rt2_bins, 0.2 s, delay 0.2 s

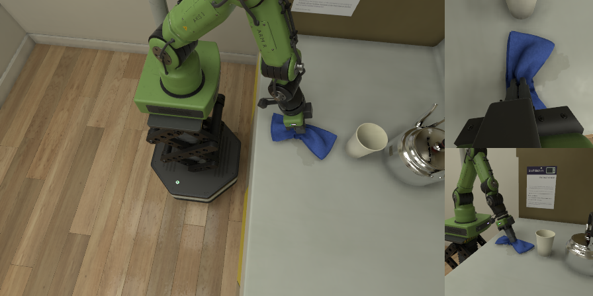R 420 -122 22, 44 -3 -90, -6 -100 1, 7. Camera 215 -497 706, -4 37 -93, 99 12 0

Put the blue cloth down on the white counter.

0 130 152 128 128 128 128 240
